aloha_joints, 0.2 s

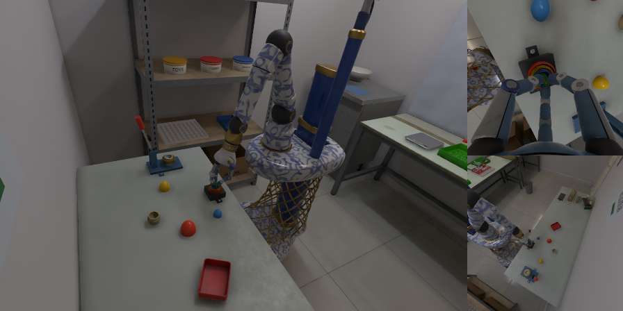R joints -19 19 -2 138 16 2 44, 436 117 846, 34 11 -93, 70 -69 18, 9, tips 0 -11 146, 12 7 146, -11 7 146. Torso joints 498. Base. Camera 808 829 1527, -43 -71 -56, -88 46 11
[-0.327, 0.333, -0.030, 2.408, 0.278, 0.038, 0.772, 0.06, 0.000, -0.011, 0.146, 0.012, 0.007, 0.146, -0.011, 0.007, 0.146, 0.498, 0.000, 0.000, 0.000]

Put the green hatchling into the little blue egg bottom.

[-0.295, 0.347, 0.004, 2.415, 0.280, 0.007, 0.766, 0.00, 0.000, -0.008, 0.145, 0.006, 0.004, 0.143, -0.007, 0.006, 0.145, 0.498, 0.000, 0.000, 0.000]
